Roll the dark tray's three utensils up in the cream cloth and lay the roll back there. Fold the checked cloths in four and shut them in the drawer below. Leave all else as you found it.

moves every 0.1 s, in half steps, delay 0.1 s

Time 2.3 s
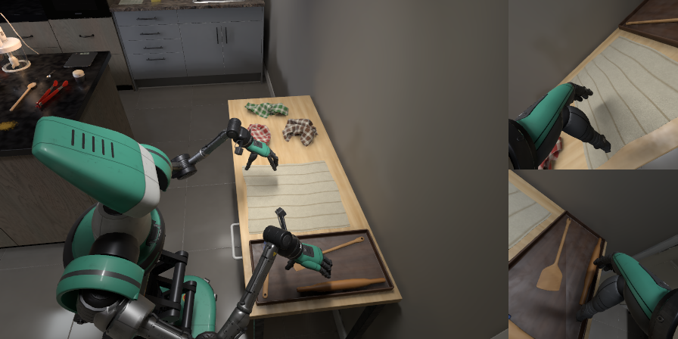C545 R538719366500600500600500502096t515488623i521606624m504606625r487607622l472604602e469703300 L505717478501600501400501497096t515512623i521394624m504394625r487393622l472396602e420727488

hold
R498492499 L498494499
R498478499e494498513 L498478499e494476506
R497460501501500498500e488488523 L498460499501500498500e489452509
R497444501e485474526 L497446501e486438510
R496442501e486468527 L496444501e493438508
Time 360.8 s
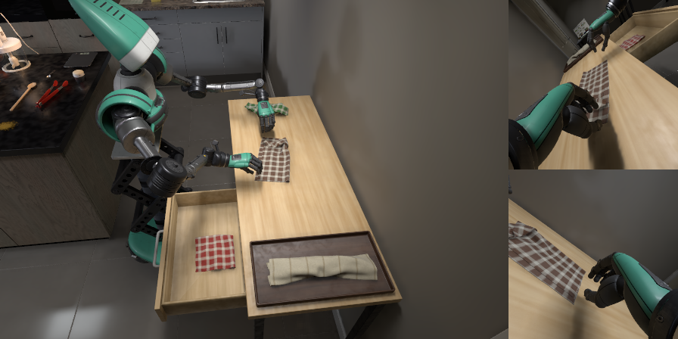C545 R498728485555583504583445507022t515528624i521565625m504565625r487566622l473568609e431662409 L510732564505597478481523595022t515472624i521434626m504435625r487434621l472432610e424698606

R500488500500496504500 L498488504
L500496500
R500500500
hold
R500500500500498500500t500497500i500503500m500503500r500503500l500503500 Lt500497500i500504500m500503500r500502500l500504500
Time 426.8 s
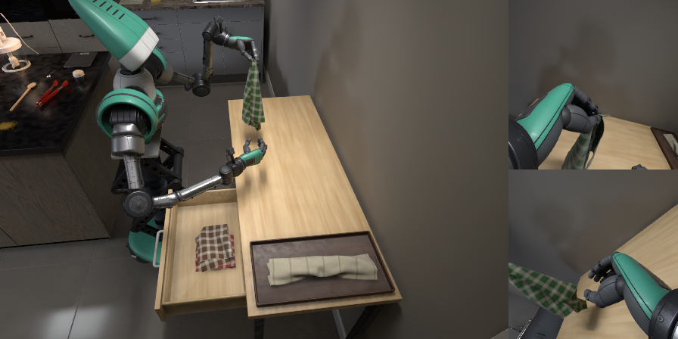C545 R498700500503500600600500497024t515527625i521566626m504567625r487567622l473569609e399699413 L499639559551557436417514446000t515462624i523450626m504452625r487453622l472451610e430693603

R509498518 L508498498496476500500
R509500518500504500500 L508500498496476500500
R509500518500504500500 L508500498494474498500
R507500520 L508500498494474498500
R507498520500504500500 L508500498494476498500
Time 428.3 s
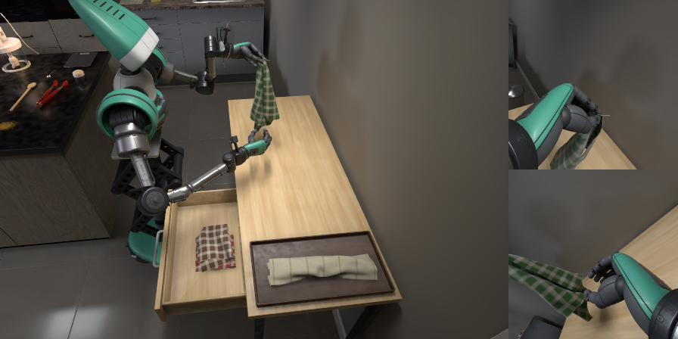C545 R504700515511500599599500489024t515527624i521566626m504567625r487567622l473569609e410700417 L507639559584546472466505406000t515462624i523450626m504452625r487453622l472451610e437686595

hold
hold
hold
hold
hold
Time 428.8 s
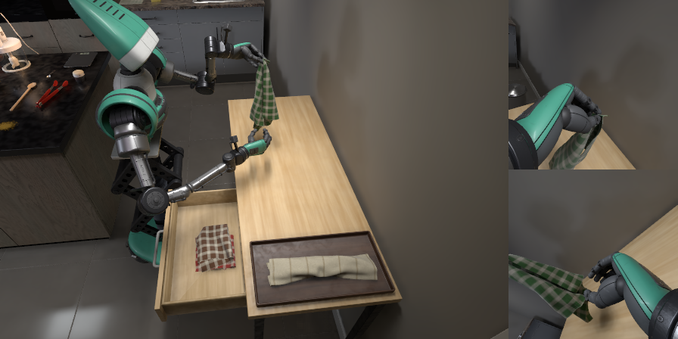C545 R504700515512500599599500488024t515527624i521566626m504567625r487567622l473569609e410700417 L507639559584547473467505406000t515462624i523450626m504452625r487453622l472451610e437686595

hold
hold
hold
hold
hold
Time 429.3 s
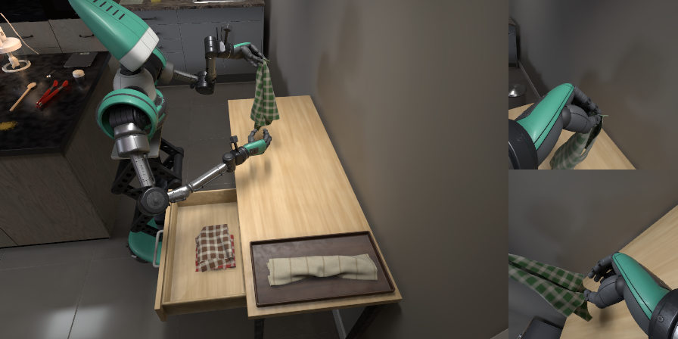C545 R504700515512500599599500488024t515527624i521566626m504567625r487567622l473569609e410700417 L507639559584547473467505406000t515462624i523450626m504452625r487453622l472451610e437686595

hold
hold
hold
hold
hold
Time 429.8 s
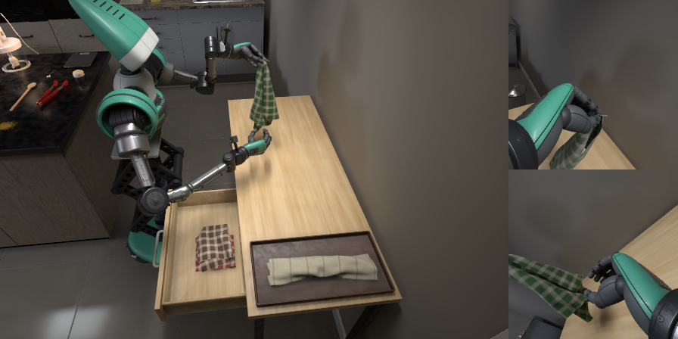C545 R504700515512500599599500488024t515527624i521566626m504567625r487567622l473569609e410700417 L507639559584547473467505406000t515462624i523450626m504452625r487453622l472451610e437686595

hold
hold
hold
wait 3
L502498500502502502500
L504500500502502506500
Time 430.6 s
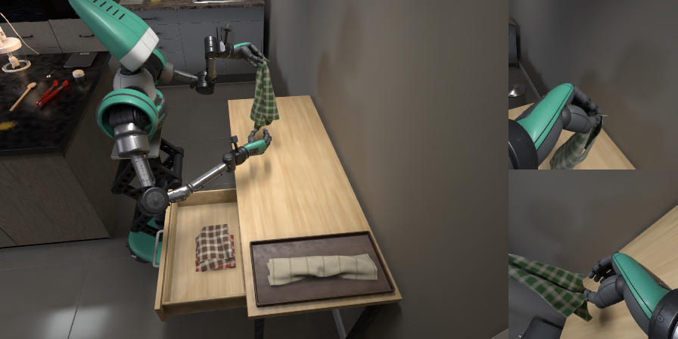C545 R504700515512500599599500488024t515527624i521566626m504567625r487567622l473569609e410700417 L507639559584547473467505406000t515462624i523450626m504452625r487453622l472451610e437686595

L508500500505504510500e506486506
L510502499507506512500e507480512
L510502501509506512500e507476516
L508502502509506512500e507478514
L510502501509508514500e506480508
